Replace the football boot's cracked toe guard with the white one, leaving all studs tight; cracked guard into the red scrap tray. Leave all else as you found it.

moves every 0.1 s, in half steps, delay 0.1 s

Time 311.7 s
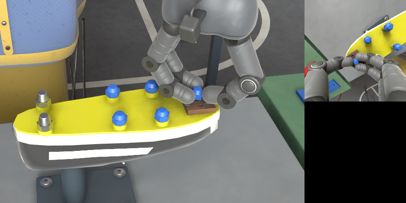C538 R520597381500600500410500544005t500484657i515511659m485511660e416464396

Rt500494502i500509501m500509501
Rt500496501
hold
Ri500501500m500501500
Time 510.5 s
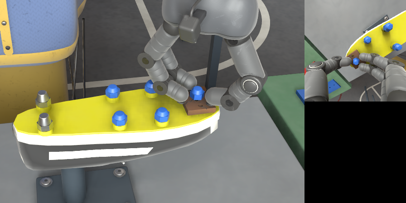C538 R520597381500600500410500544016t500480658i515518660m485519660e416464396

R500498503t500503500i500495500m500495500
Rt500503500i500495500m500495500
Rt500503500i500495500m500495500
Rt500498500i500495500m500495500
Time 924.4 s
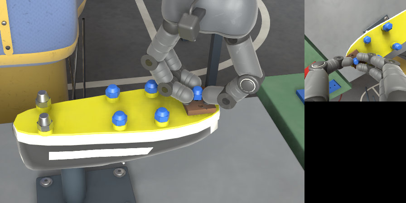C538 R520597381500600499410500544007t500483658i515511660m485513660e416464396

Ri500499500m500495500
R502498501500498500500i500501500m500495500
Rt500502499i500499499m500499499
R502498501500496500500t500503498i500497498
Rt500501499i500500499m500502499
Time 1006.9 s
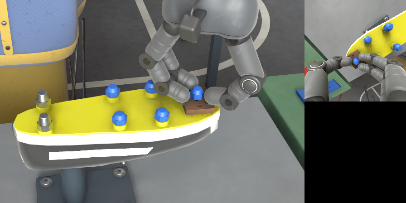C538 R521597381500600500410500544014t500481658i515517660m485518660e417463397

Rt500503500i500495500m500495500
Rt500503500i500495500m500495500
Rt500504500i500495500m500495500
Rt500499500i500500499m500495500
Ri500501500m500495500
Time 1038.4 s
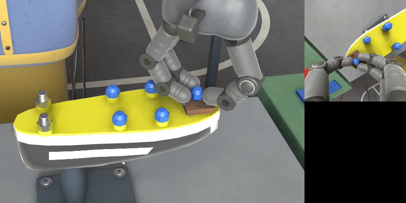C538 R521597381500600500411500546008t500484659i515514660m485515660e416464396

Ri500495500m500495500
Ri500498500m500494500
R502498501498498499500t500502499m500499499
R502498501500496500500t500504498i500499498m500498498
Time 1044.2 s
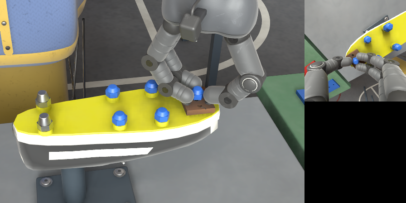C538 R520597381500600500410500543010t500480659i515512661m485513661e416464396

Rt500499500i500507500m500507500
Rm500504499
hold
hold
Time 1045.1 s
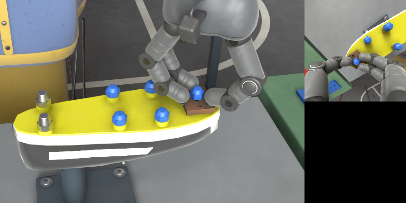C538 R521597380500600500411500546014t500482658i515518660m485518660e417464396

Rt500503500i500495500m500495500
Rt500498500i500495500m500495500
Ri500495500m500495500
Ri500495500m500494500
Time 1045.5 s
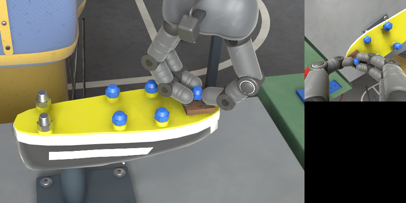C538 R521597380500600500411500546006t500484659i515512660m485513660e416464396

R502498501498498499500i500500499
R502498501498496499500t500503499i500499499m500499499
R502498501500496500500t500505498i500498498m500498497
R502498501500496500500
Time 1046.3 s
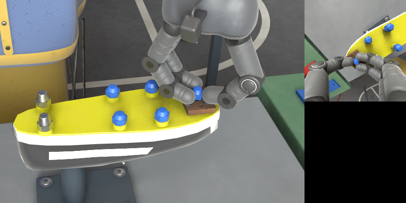C538 R521597381500600500409500542008t500483658i515513660m485514660e416464396

Ri500506500m500506500
Rm500503500
Rm500501500
Rt500500501
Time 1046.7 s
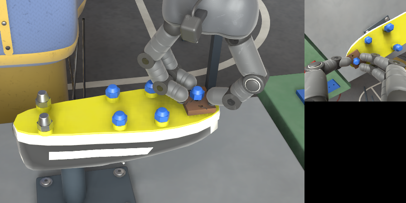C538 R521597381500600500409500542021t500478659i515521660m485521660e416464396

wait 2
R499498502500504500500
R499498502500508500500t500504500i500496500m500496500
Rt500505500m500495500
R500498503500504500500i500496500m500495500
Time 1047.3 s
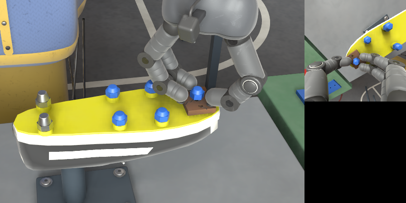C538 R520597380500600500411500546017t500480659i515519660m485519660e416464396

Rt500504500i500495500m500495500
Rt500503500m500495500
Rt500503500i500496500m500495500
Rt500499500i500495501m500499500
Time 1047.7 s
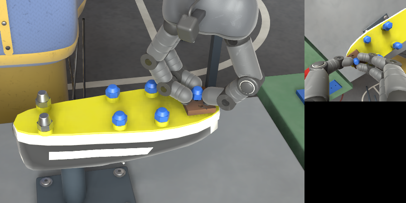C538 R521597381500600500412500547007t500484659i515514660m485514660e416464395

Rm500501500
R499498502500498500500i500495500
R500498503500494500500t500502499i500499499m500498499
R500498503500494500500t500504498i500499498m500497499e505496509
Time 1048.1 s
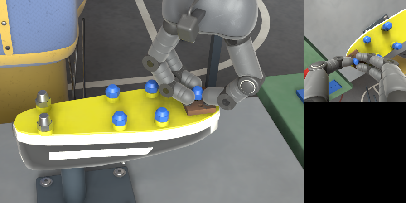C538 R520597381500600500411500546007t500483659i515510661m485514660e416464395

R500498503499494502500t500504498i500499498m500496498e505496509
Rt500501499i500501499m500499499e503500502
Rt500497500i500506500m500504500
Rt500494500i500509500m500508500
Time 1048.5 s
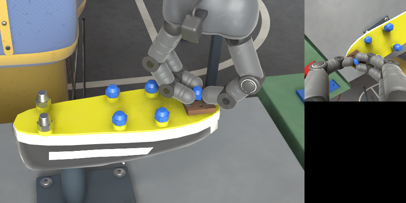C538 R521597381500600500410500543007t500484658i515512660m485513660e417463397

Rt500494500i500509500m500508500
Ri500505500
Rm500502500
hold
hold
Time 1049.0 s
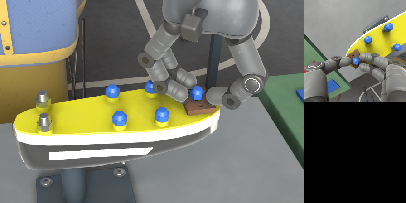C538 R521597381500600500410500543020t500478658i515520660m485521660e417463397

hold
R500498503500504500500
R499498502500506500500t500505500i500496500m500496500
R500498500500506500500t500506500i500495500m500495500
hold
R500498503t500504500i500495500m500495500
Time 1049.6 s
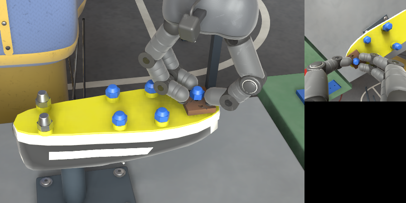C538 R520597380500600500411500546014t500481658i515518660m485518660e417464396

Ri500495500m500495500
Rt500503500i500495500m500495500
Rt500498500i500495500m500495500
Ri500500501m500495500
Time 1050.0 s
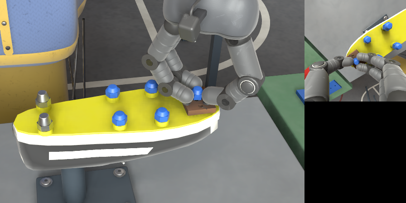C538 R521597381500600500411500546005t500484659i515511660m485513661e417464396

R500498503500498500500i500501500m500494500
R502498501500496500500t500502499i500499499m500499499
R502500501500496500500t500504498i500497498m500498497
R502500501498496499500t500505498i500496498m500498497
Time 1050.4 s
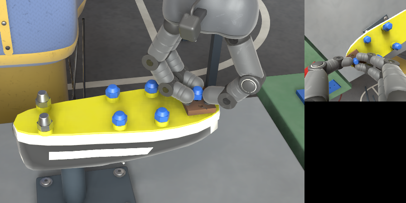C538 R521597381500600500410500544006t500483658i515511660m485511661e417464397

R499498502498496499500t500501499i500500499m500500498
R499496502500498500500t500496500i500505500m500505500
Rt500494500i500509500m500509500
Rt500494501i500509501m500509501
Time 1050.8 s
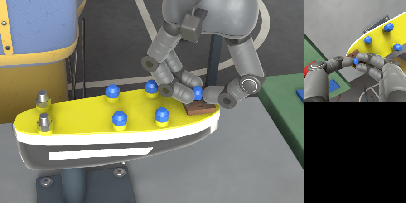C538 R521597381500600500410500543011t500482658i515515660m485515660e417463397

hold
Rm500502500
Ri500501500
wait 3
R500498503500504500500
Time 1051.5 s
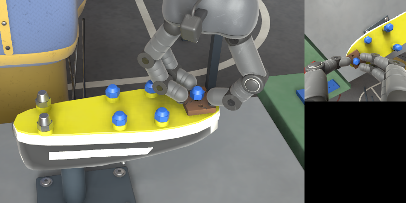C538 R521597381500600500410500543021t500477659i515521660m485521660e417463397

R500500503500506500500t500505500i500496500m500496500
R500500503500506500500t500506500i500495500m500495500
Ri500495500m500495500
Rt500503500i500495500m500495500
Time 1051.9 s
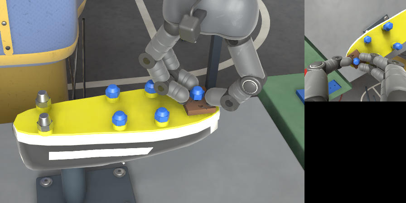C538 R521597381500600500411500546014t500481659i515518660m485518660e417464396

Rt500503500i500495500m500495500
Rt500503500i500495500m500495500
Rt500499500i500495500m500495500
Ri500500499m500495500
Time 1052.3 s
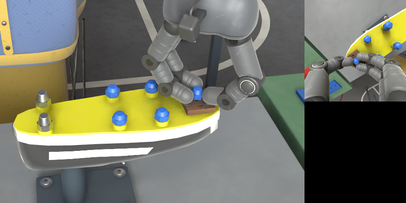C538 R521597381500600500411500546005t500485659i515512661m485512660e417464396

R499498502500498500500t500501499i500499499m500499499
R502498501500496500500t500504498i500498499m500499499
R502498501500496500500t500506497i500496498m500498498
R500498503500496500500t500503499i500498499m500498499
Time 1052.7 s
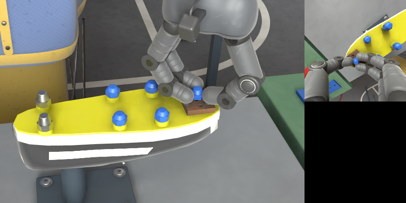C538 R521597381500600500411500545005t500484659i515512660m485511660e417464396

R499498502500496500500t500499500i500499500m500499500
Rt500498500i500501500m500501500
Rt500496500i500503500m500502500
Rt500496500i500504500m500504500
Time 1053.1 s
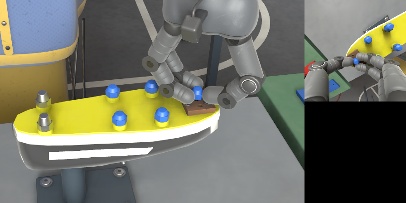C538 R521597381500600500409500542006t500484659i515512660m485511660e417464396

Rt500495500i500505500m500505500
Ri500507500m500510500
Ri500505500m500509500
Rm500505500
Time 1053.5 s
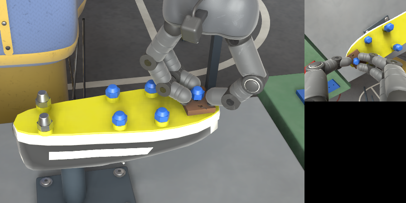C538 R521597381500600500409500543016t500479659i515517660m485517660e417464396

Rm500501500
Rm500499500
hold
R500498503500504500500m500499500
R500498503498508499500t500504500i500496500m500496500
Rt500505500i500495500m500495500
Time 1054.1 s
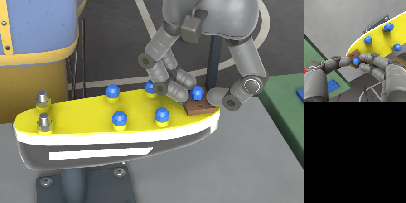C538 R521597381500600500410500543021t500478658i515520660m485521660e417464396

R499498502500502500500i500495500m500495500
R500498503t500503500i500495500m500495500
R500498503t500503500i500495500m500495500
Rt500503500i500495500m500495500
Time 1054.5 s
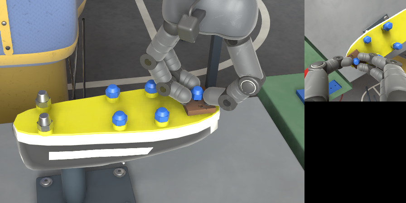C538 R521597381500600500411500546009t500483659i515514660m485515660e416464396

Rt500504500i500495500m500495500
Rt500499500i500500499m500495500
R500498503500498500500t500500499i500499499m500499499
R500498503500496500500t500502498i500498498m500499498
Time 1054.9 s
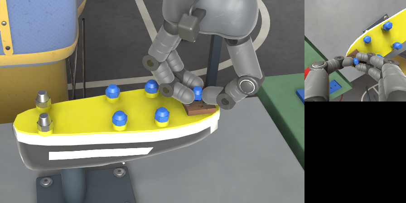C538 R521597381500600500411500546005t500484659i515512661m485511661e416464396

R500498503500496500500t500505498i500496498m500498498
R500498503500496500500t500504498
R499498502500496500500t500501500i500499500m500499500
Rt500498500i500501500m500501500
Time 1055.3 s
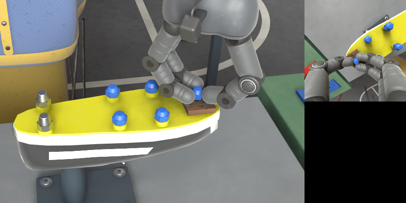C538 R521597381500600500410500543004t500485658i515511660m485511660e417464396

Rt500496500i500503500m500502500
Rt500495500i500504500m500504500
R500498503t500495500i500505500m500505500
Ri500507500m500509500
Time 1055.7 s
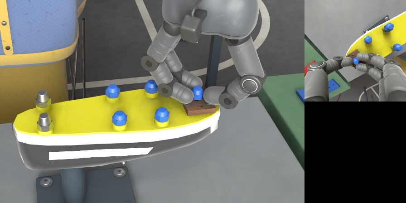C538 R521597381500600500409500543011t500480659i515514660m485514660e417464396

Rm500506500
hold
hold
hold
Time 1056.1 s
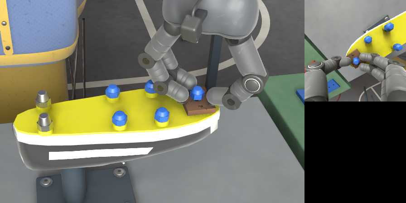C538 R521597381500600500409500543020t500478658i515520660m485521660e417464396

R499498502500504500500
R500496500500506500500t500505500i500496500m500496500
R500496500500506500500t500506500i500495500m500495500
Ri500495500m500495500
Rt500504500i500495500m500495500
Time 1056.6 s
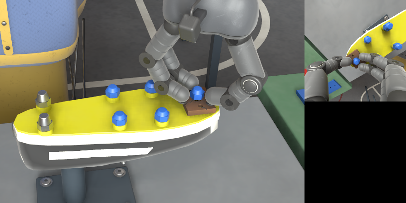C538 R521597380500600500411500546014t500481658i515518660m485518660e416464396

Rt500503500i500495500m500495500
Rt500503500i500495500m500495500
Rt500498500i500495500m500500499
Ri500495500
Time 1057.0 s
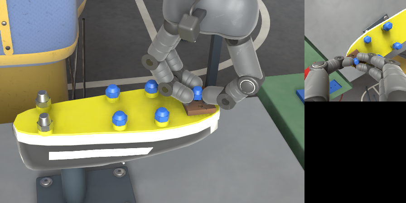C538 R521597381500600500411500546006t500484659i515511661m485513660e416464396

R499498502500498500500t500501499i500499499m500498499
R500498503500496500500t500504498i500499498m500496499
R500498503500496500500
R500498503498496499500t500502499m500498499
Rt500500501i500499500m500500499
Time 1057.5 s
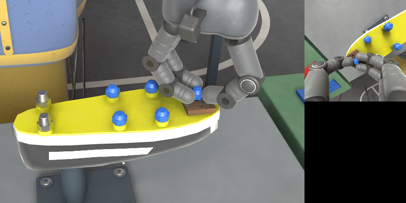C538 R521597381500600500410500544004t500485658i515511660m485512660e416464396

R499498502500498500500t500498500i500500501m500502500
Rt500497500i500502500m500503500
Rt500496500i500504500m500504500
Rt500495500i500505500m500505500
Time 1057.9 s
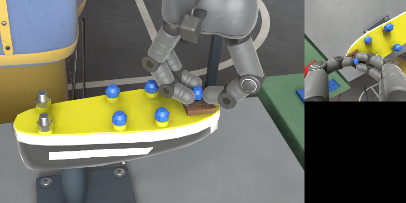C538 R521597381500600500410500543007t500483658i515511660m485514660e416464396

R500498503i500509500m500507500
Ri500507500m500505500
Ri500504500
hold
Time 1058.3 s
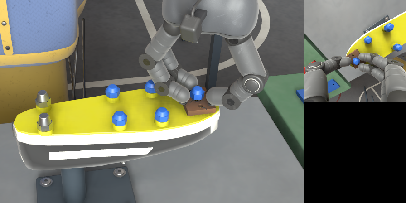C538 R521597381500600500410500543019t500478658i515519660m485520660e416464396

hold
R499498502499504502500
R499498502499506502500t500505500i500495500m500496500
R500498503500506500500t500506500
Ri500495499m500495500
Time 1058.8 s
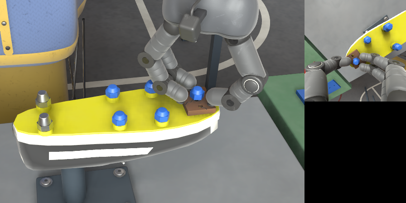C538 R520597380500600500411500545019t500479659i515520660m485520660e417464396

Rt500504500i500495499m500495500
Ri500495500m500495500
Rt500498500i500495500m500495500
Ri500495500m500495500
